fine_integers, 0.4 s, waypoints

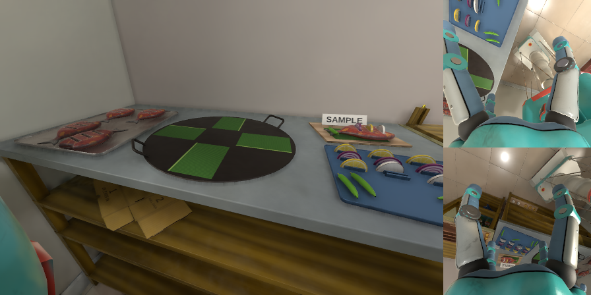R 301 -379 310, 0 0 -100, 0 100 0, 126, tips 0 -73 123, 72 0 123, 0 72 123, -72 0 123. L 415 -58 314, 0 0 -100, 0 -100 0, 126, tips 0 73 123, 96 0 108, 0 -73 123, -96 0 108. Base. Head 40 27. Camera 147 59 217, 68 57 -45, 64 -77 0
30146,-37884,31002,7,-31395,-3,12610,0,-7255,12322,7238,0,12328,0,7236,12329,-7237,0,12328,41518,-5836,31440,-31414,-5,33,12610,0,7264,12318,9606,0,10829,0,-7278,12309,-9608,0,10827,0,0,0,6984,4713

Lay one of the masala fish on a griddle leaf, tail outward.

30172,-37852,30982,7,-31406,-1,12610,0,-7253,12323,7235,0,12329,0,7235,12329,-7235,0,12329,41407,-2724,30575,-31486,-38,-16,10081,0,6304,12569,9510,0,10924,0,-5757,12678,-9512,0,10923,-225,27,-46,6979,4712
